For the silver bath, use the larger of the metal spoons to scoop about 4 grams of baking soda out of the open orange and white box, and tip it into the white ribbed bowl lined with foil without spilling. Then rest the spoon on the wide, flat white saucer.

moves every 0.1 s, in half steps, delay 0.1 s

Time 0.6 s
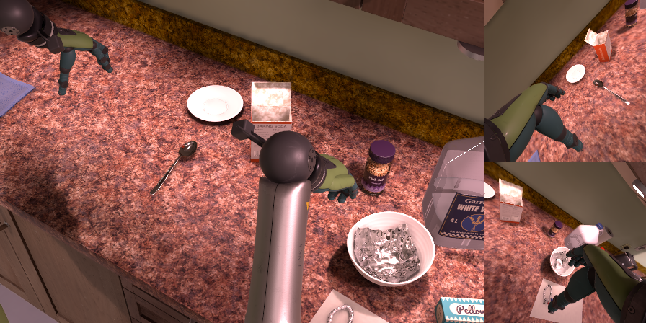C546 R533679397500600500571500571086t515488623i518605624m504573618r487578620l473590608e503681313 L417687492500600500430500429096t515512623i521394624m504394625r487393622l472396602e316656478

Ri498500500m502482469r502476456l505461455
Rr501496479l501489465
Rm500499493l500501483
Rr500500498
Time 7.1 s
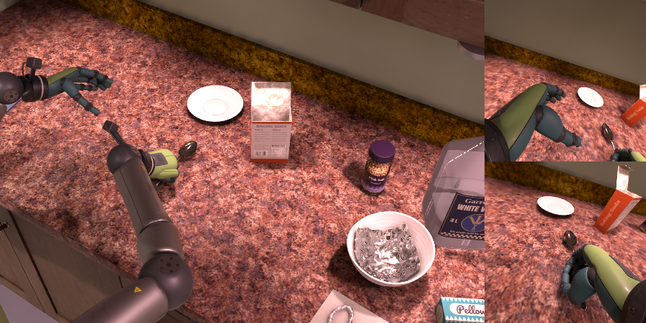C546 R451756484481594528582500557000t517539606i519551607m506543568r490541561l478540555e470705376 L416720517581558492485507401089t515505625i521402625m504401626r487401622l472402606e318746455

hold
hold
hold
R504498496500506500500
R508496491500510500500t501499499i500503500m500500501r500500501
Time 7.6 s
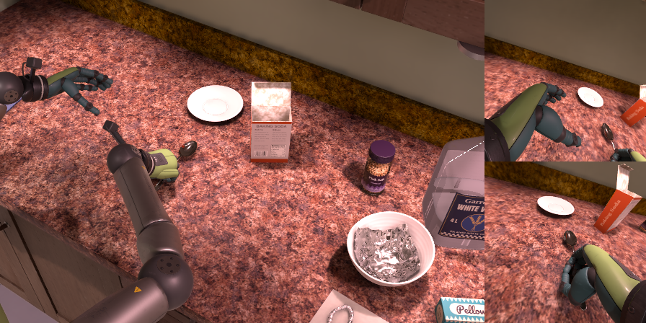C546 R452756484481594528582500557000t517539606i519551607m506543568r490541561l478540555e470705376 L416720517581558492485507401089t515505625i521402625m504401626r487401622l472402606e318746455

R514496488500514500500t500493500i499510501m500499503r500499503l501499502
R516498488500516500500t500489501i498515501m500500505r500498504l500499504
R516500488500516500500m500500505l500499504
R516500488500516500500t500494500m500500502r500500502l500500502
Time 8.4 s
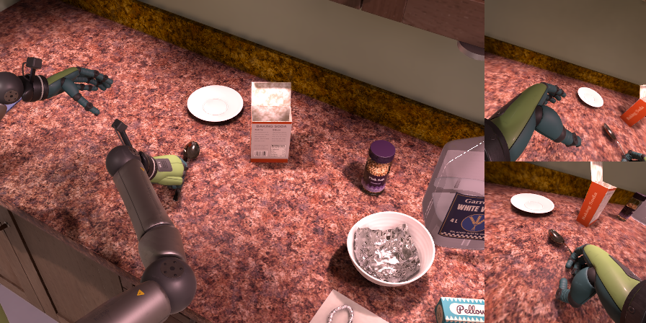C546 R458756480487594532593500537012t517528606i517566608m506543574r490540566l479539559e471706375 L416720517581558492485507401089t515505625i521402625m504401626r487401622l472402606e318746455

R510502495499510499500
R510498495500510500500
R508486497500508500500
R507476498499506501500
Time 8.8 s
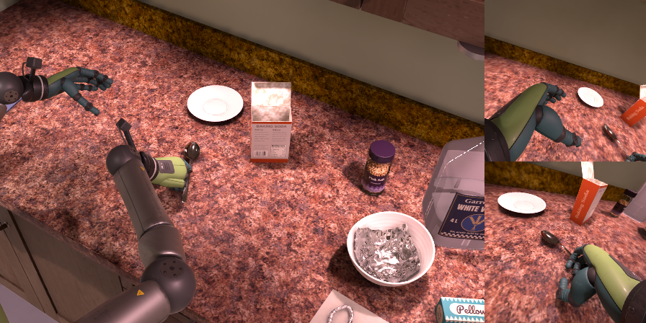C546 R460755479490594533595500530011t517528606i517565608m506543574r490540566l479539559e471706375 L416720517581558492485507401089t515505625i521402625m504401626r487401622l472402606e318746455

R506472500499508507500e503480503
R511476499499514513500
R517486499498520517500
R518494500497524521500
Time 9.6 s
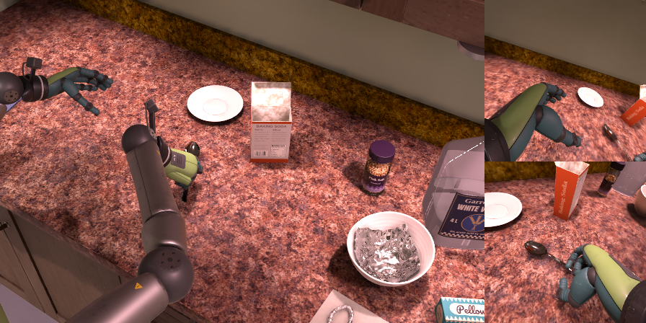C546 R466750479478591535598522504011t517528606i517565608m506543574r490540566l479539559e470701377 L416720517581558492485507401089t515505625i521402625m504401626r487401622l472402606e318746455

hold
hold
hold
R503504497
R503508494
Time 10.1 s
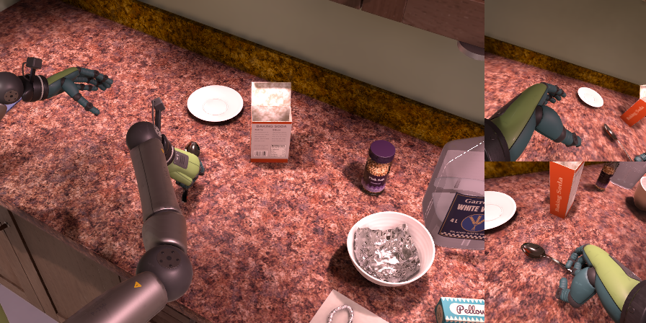C546 R466750478476591535597525500011t517528606i517565608m506543574r490540566l479539559e469701377 L416720517581558492485507401089t515505625i521402625m504401626r487401622l472402606e318746455

R502508491
R501508493
R500510494
R500510497
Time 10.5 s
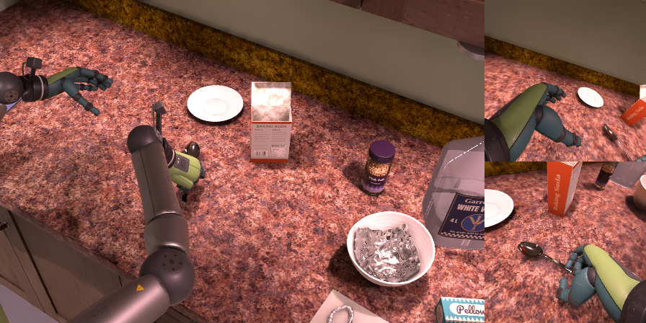C546 R467751477476591535597525500011t517528606i517565608m506543574r490540566l479539559e471702376 L416720517581558492485507401089t515505625i521402625m504401626r487401622l472402606e318746455

R500510500
R501510501
R500510500
R500498500i500501500
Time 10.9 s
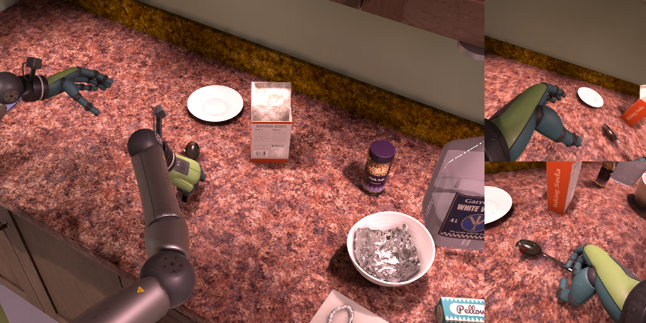C546 R467753477476591535597525500011t517528606i517565608m506543574r490540566l479539559e470703376 L416720517581558492485507401089t515505625i521402625m504401626r487401622l472402606e318746455

hold
hold
hold
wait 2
R500494500
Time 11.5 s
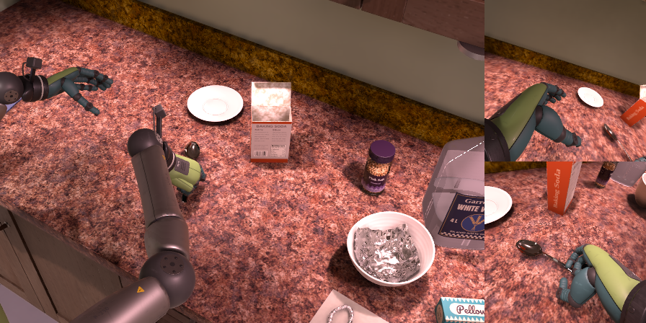C546 R467753477476591535597525500011t517529606i518566608m506543574r490540566l479539559e470703376 L416720517581558492485507401089t515505625i521402625m504401626r487401622l472402606e318746455

R501490499
R511490497500498500500
R521496497500496500500
R522502496
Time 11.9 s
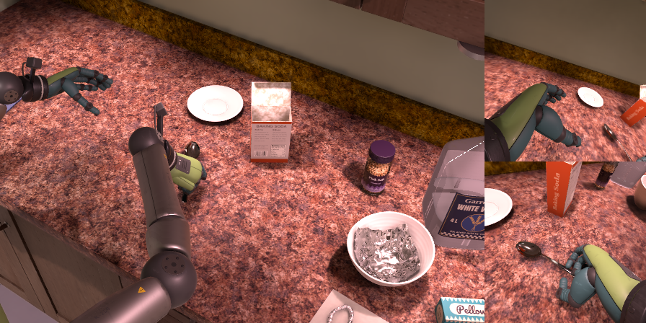C546 R468752476476591535597525501011t517529606i518566608m506543574r490540566l479539559e471702375 L416720517581558492485507401089t515505625i521402625m504401626r487401622l472402606e318746455

R515506498
R508506500
hold
hold
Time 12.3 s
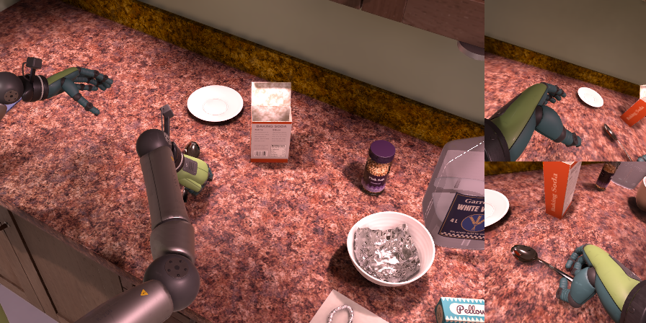C546 R471753476476591535597525502011t517529606i518566608m506543574r490540566l479539559e472703374 L416720517581558492485507401089t515505625i521402625m504401626r487401622l472402606e318746455

hold
R500502500
R497506500
R497508500
R496510499
R497510500
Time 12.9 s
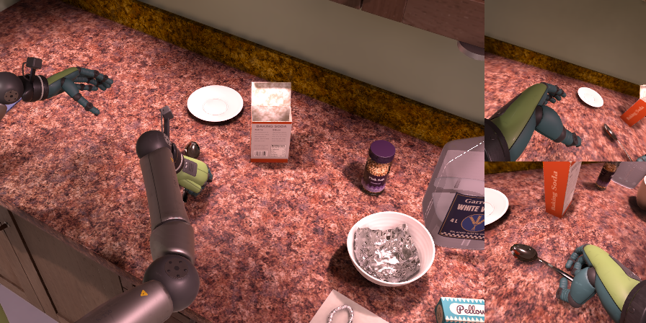C546 R471754476476591535597525502011t517529606i518566608m506543574r490540566l479539559e472703374 L416720517581558492485507401089t515505625i521402625m504401626r487401622l472402606e318746455

R499510501
R499510501
R499510499
R500500500
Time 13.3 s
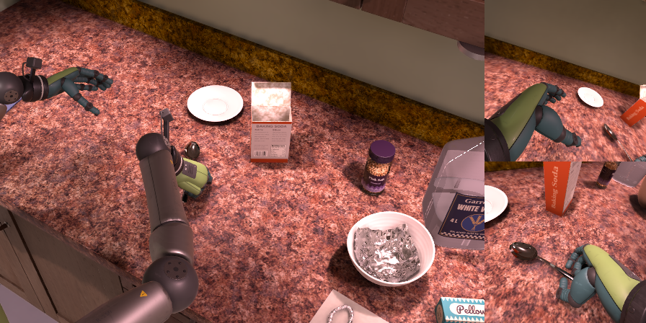C546 R471755476476591535597525502011t517529606i518565607m506543574r490540566l479539559e472704374 L416720517581558492485507401089t515505625i521402625m504401626r487401622l472402606e318746455

hold
hold
hold
hold
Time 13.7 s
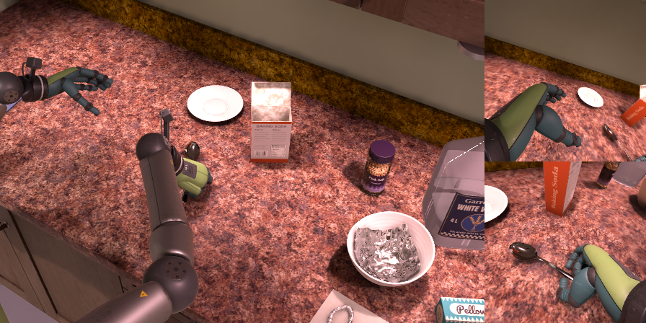C546 R471755476476591535597525502011t517529606i518566608m506543574r490540566l479539559e472704374 L416720517581558492485507401089t515505625i521402625m504401626r487401622l472402606e318746455

hold
R492500500
R486500501
R486498501
R489496501i499500500
R489494501
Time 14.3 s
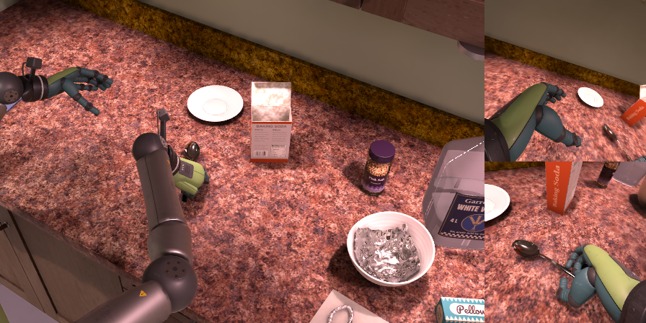C546 R469755476476591535597525502011t517529606i518566608m506543574r490540566l479539559e471705375 L416720517581558492485507401089t515505625i521402625m504401626r487401622l472402606e318746455

R489494501
R494496500
R501498501
R507504501
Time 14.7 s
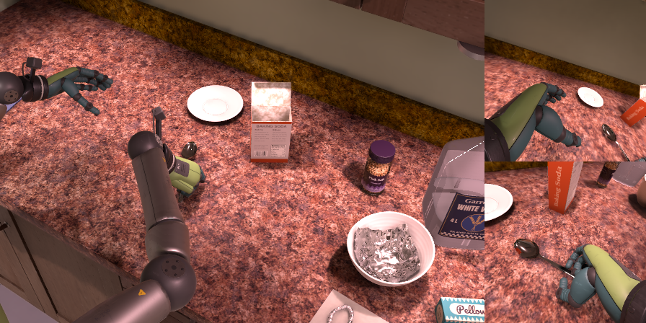C546 R467754476476591535597525502011t517529606i517566608m506543574r490540566l479539559e471704375 L416720517581558492485507401089t515505625i521402625m504401626r487401622l472402606e318746455

R508508500i500499500
R507506498i500499500
R504502498i500500501
Ri500501500
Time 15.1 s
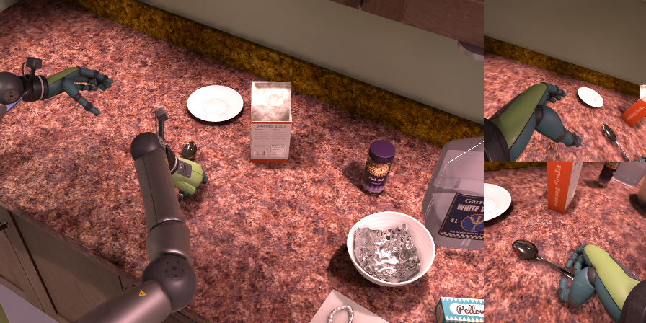C546 R468755476476591535597525502010t517529606i517565608m506543574r490540566l479539559e471705375 L416720517581558492485507401089t515505625i521402625m504401626r487401622l472402606e318746455

hold
Rt500503500i500496499
R500502500t500505500i500495500
hold
R500504500i500495500
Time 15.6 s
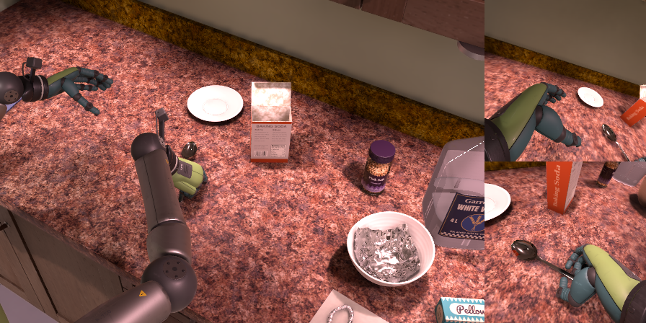C546 R468755476476591535597525502007t517531606i518563608m506543574r490540566l479539559e471705375 L416720517581558492485507401089t515505625i521402625m504401626r487401622l472402606e318746455

Ri501495500
Rt500501500i501495500
Rt500502500i501495500
Rt500503500i500495500
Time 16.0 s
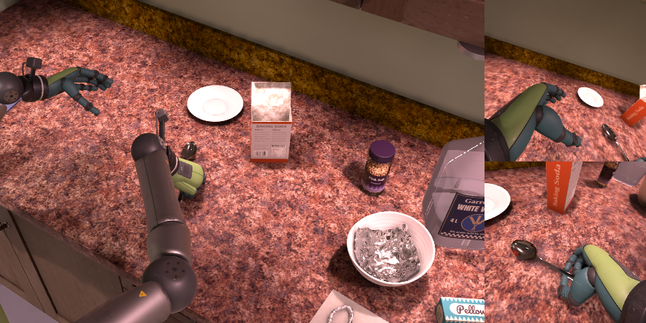C546 R468756476476591535597525502001t517534606i519558608m506543574r490540566l479539559e471705375 L416720517581558492485507401089t515505625i521402625m504401626r487401622l472402606e318746455

Rt500503500i500495500
Rt500502498i500497498r500500499
Rt501507495i501494495m500500497r500500497l500500498
Rt502509494i502493495l501500497
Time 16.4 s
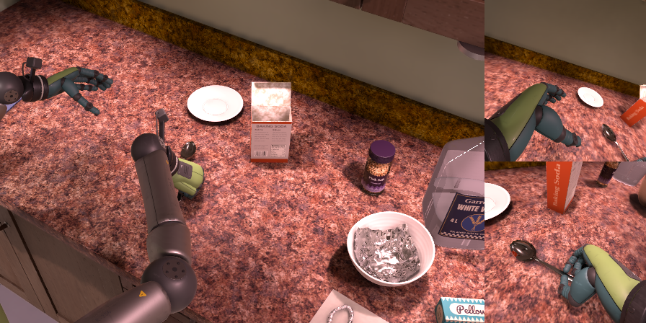C546 R468756476476591535597525502000t517535608i519554609m506543574r490540566l479539559e471705375 L416720517581558492485507401089t515505625i521402625m504401626r487401622l472402606e318746455

Rt501505497i500497499m500500497r500500497
Rm500500497r500500497l501501497
Rt500503499i500498500m500500497
Rm500500497r500500497l500500498
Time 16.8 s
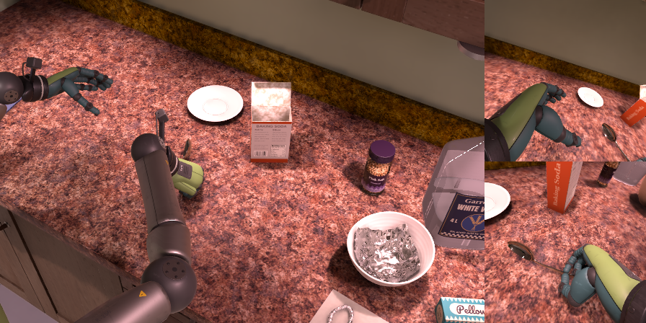C546 R468756476476591534597525502000t518537605i519552606m506543570r491540562l479539556e471705375 L416720517581558492485507401089t515505625i521402625m504401626r487401622l472402606e318746455

R500496500i500497499m500500497r500500497l500500498
R500494500t500504499m500500497l500500498
R500494500m500500497r499501498l500501498
R500494500i501497499r499501498l500501498
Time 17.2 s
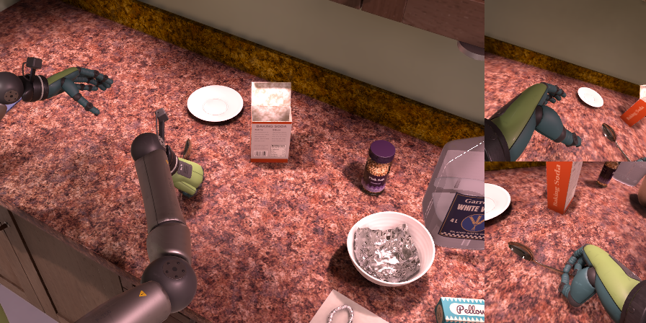C546 R468755476476591535597525502000t517538605i519552607m506543566r491540559l479540553e471705375 L416720517581558492485507401089t515505625i521402625m504401626r487401622l472402606e318746455

Rt501504498m500501498
Ri501496498r500501499l500501499
hold
hold
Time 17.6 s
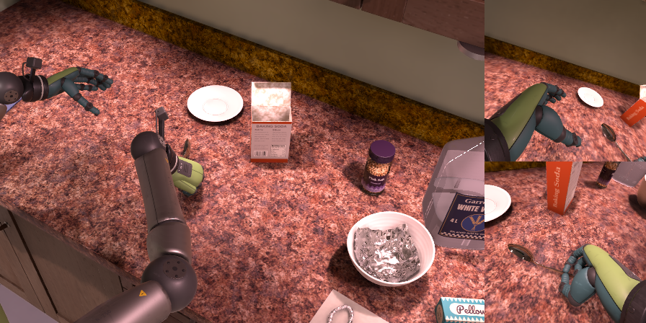C546 R468754476476591535597525502000t518538606i520552607m506544563r490541557l478541551e471705375 L416720517581558492485507401089t515505625i521402625m504401626r487401622l472402606e318746455

Rm500501499r500502499 Le485486505
Le458462514
Le443442519
Le443434519
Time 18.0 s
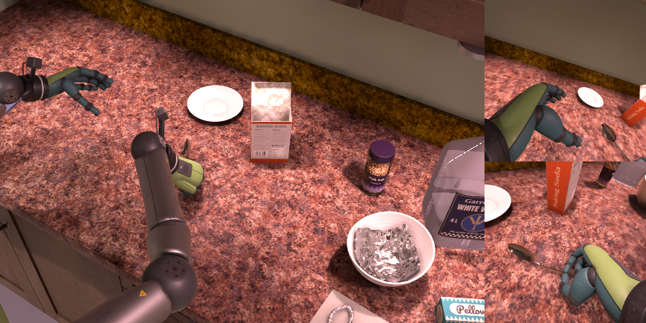C546 R468754476476591535597525502000t518538606i520552607m506545563r490543556l478542551e471705375 L416720517581558492485507401089t515505625i521402625m504401626r487401622l472402606e314742456

Le449432518
Le454430518
Le461430516
Le467432516
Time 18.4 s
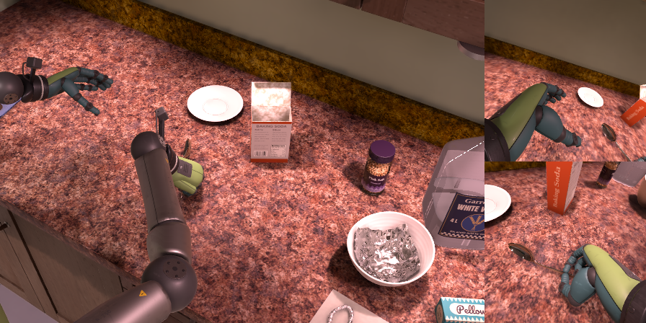C546 R468754476476591535597525502000t518538606i520552607m506545562r490543556l478542551e471705375 L416720517581558492485507401089t515505625i521402625m504401626r487401622l472402606e303728460

L500498500e472434513
Le478438512
Le482442511
Le486446509
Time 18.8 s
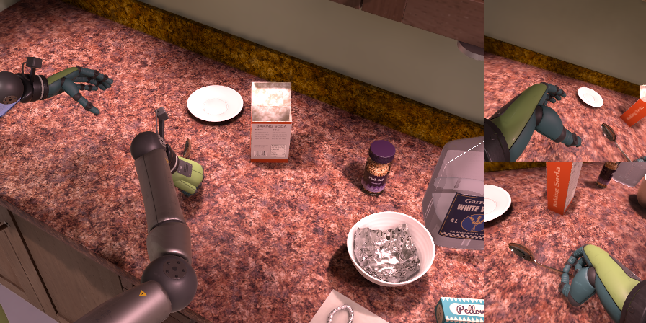C546 R468754476476591535597525502000t518538606i520552607m506545562r490543556l478542551e471705375 L416720517581558492485507401089t515505625i521402625m504401626r487401622l472402606e296714463

Le490458508
hold
hold
hold
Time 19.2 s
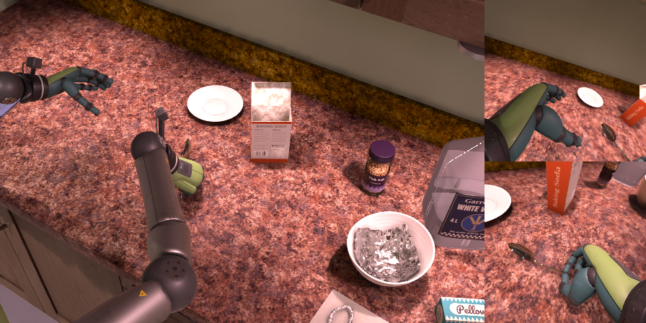C546 R468754476476591535597525502000t518538606i520552607m506545562r490543556l478542551e471705375 L416720517581558492485507401089t515505625i521402625m504401626r487401622l472402606e294705464

R500482500e507478501
R500466500e511460502
R500460497t501505498e511464499
R498462493502500504500e514476494
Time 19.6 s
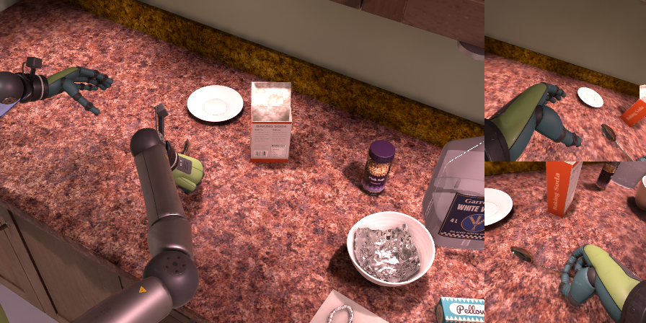C546 R468751476476591535597525502000t518538606i520552607m506545562r490543556l478542551e472700375 L416720517581558492485507401089t515505625i521402625m504401626r487401622l472402606e294705464

R495466479503502511500i501495498e527480479
R492468464505504518500t501506497i501494497e541480464
R489472452508506524500t501507496i501493496e550484451
R487472445510508528500t501508496e552494442
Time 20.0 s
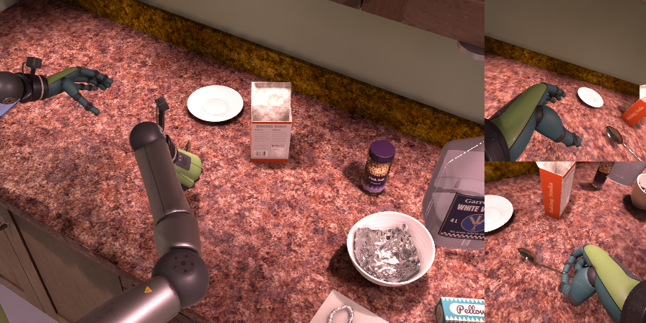C546 R467743472470588537595532501000t518538606i520552608m506545562r490543556l478542551e478696371 L416720517581558492485507401089t515505625i521402625m504401626r487401622l472402606e294705464

R486474441509508529500t501509495i501492495e548508438
R486474441507508531500t501510494i501491494e542518438
R486474441509508532500e539522436
R486474441510508531500
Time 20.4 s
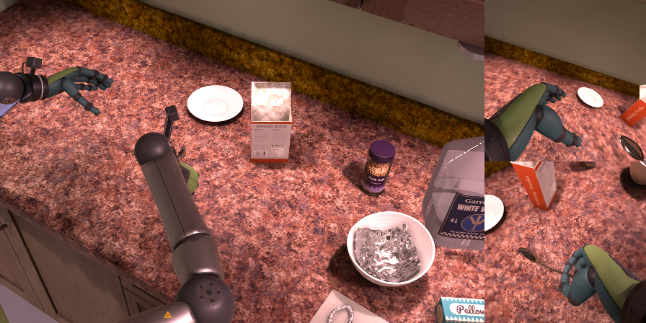C546 R463737460455577545586551498000t518538606i519552608m506545562r490543556l478542551e488696358 L416720517581558492485507401089t515505625i521402625m504401626r487401622l472402606e294705464

R486476441510508531500
R486474444509508529500
R486474441509508529500
R486476441509508529500
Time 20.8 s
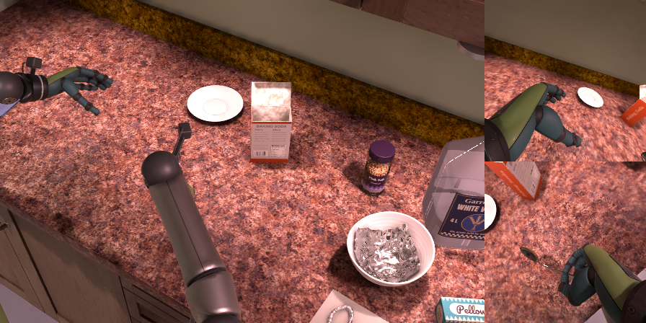C546 R459731448443562554572569498000t518538606i519552608m506545562r490543556l478542551e495702344 L416720517581558492485507401089t515505625i521402625m504401626r487401622l472402606e294705464

R484476443510508531500
R483476444510508531500
R483476441509508529500e509524430
R483476441509508529500e506522430
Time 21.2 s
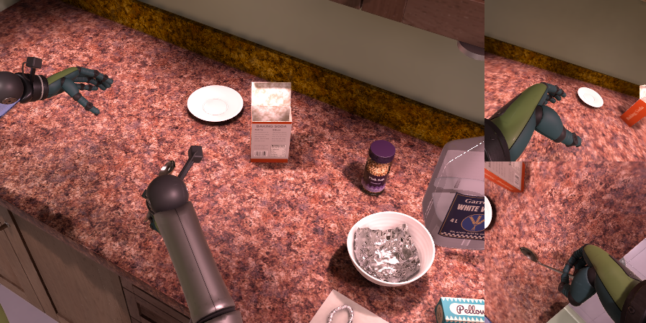C546 R455725436435544562555584499000t518538606i519552608m506545562r490543556l478542551e498708329 L416720517581558492485507401089t515505625i521402625m504401626r487401622l472402606e294705464

R484476443509508529500e501524431
R484476443510508531500e496526429
R483476444510506531500
R483476444509506529500
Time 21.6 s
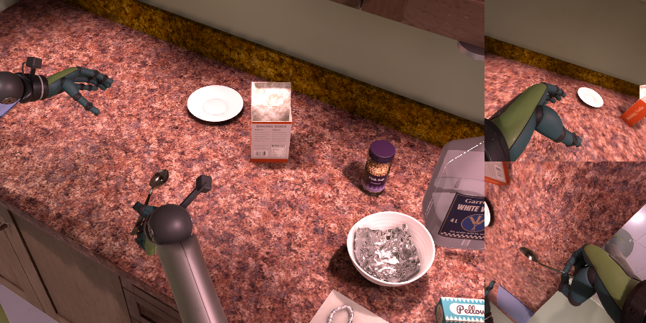C546 R451719423432524569535594502000t518538606i519552608m506545562r490543556l478542551e498713314 L416720517581558492485507401089t515505625i521402625m504401626r487401622l472402606e294705464

R483476444510508528500
R482478446510508528500
R485484457507506522500
R490488472505504515500
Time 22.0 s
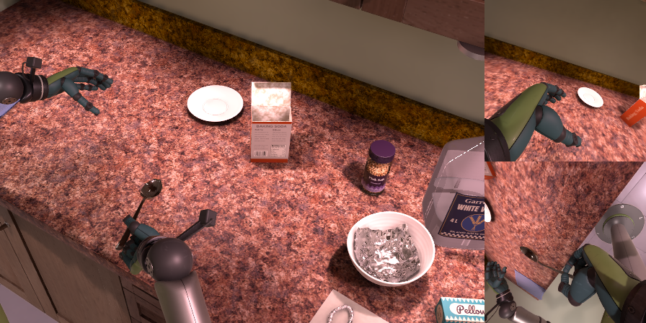C546 R448713412433505574515599507000t518538606i519552608m506545562r490543556l478542551e496718299 L416720517581558492485507401089t515505625i521402625m504401626r487401622l472402606e294705464

R495494488
R498498496
hold
hold
